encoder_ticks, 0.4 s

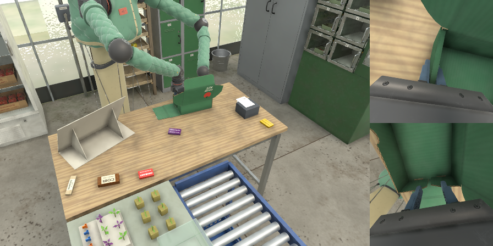R joints 84 34 -125 111 68 -57 28, 610 -118 87, 1 -1 -100, 84 -54 1, 47. L joints 54 36 -90 95 -140 47 -145, 761 54 26, 39 -30 -87, -62 -79 0, 9. Torso joints 901. Base. Camera 1424 -1439 1135, -39 67 -63, 87 50 0
3009,2437,620,3310,2822,1403,2362,47,2662,2452,1025,3126,460,2581,401,9,901,0,0,2048

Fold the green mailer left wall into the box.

3012,2538,612,3420,2764,1378,2428,20,2652,2447,1027,3118,442,2572,412,7,900,0,0,2047
